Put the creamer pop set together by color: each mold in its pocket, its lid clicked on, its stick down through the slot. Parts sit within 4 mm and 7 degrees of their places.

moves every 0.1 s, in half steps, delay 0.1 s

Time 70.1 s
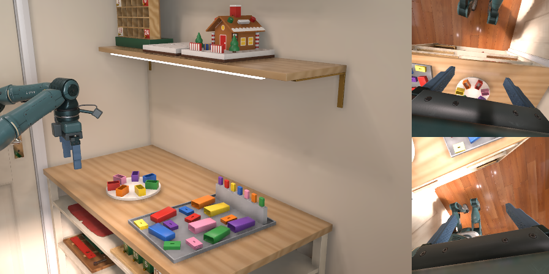C517 R401609550500600499551499414110e361583494 L367623639501600500449500586110e295583653

hold
R500498500 L500498500
R500490500e500490500 L500490500e500490500
R500478500e500478500 L500478500e500478500
R500468500e500466500 L500468500e500466500
R500460500e500460500 L500460500e500460500
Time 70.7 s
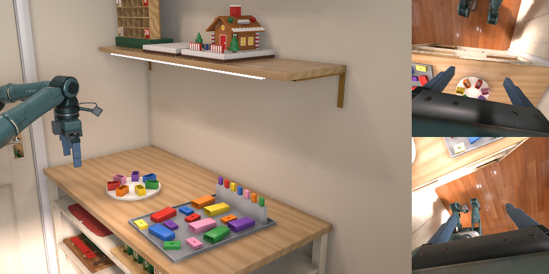C517 R401606550500600499552500414110e361579494 L367619639501600500449500586110e295579653

R500452500e500456502 L500452500e500456498
R500446500e498454504 L500446500e502456498
R500450500e498454504 L500448500e502456498
R500454500e500456502 L500456500e500456500
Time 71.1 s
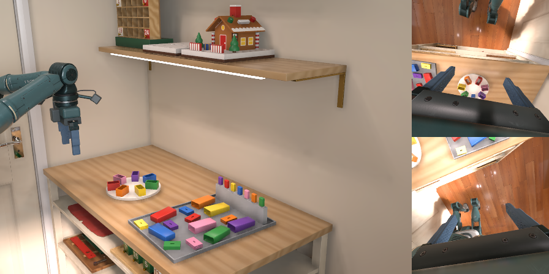C517 R401595550500600499552500414110e361569495 L367609639501600500449500586110e295570652

R500458500e500458500 L500458500e500456500
R500460500e500458498 L500460500e500458502
R500460500e500458498 L500458500e500458500
R500456500e500458500 L500458500e500458500
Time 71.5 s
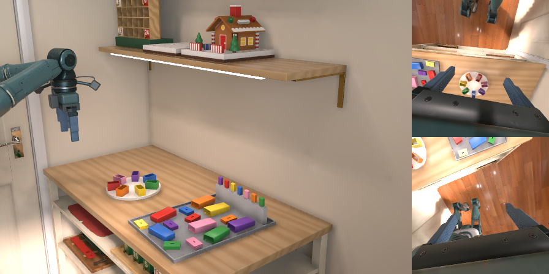C517 R401586550500600499552499414110e361560495 L367600639501600500449500586110e295561652

R500458500e500458500 L500458500e500458500
R500458500e500458500 L500458500e500458500
R500460500e500458500 L500460500e500458500
R500460500e500458498 L500462500e500458500
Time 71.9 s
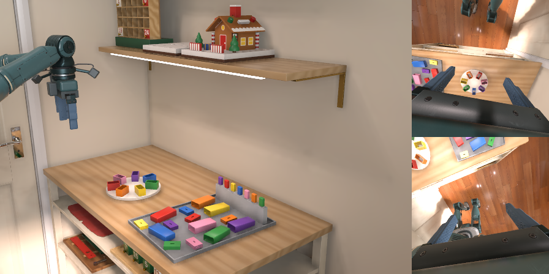C517 R401577550500600499551500414110e361551495 L367591639501600500449500586110e295552652

R500460500e500458500 L500460500e500458500
R500458500e500458500 L500458500e500458500
R500458500e500458500 L500456500e500458500
R500456500e500458500 L500456500e500458500
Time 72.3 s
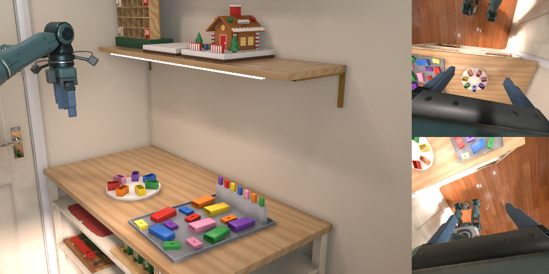C517 R401569550500600499552500414110e361543495 L367582639501600500449500586110e295543652

R500456500e500458500 L500458500e500458500
R500460500e500458500 L500460500e500458500
R500460500e500458500 L500460500e500458500
R500460500e500458500 L500458500e500458500
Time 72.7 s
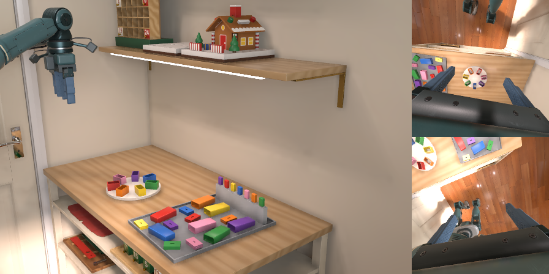C517 R401560550500600499552499414110e361534495 L367573639501600500449500586110e295534652

R500464500e502460498 L500464500e500458502
R500472500e504464494 L500472500e498460504
R500484500e502476496 L500484500e498474504
hold
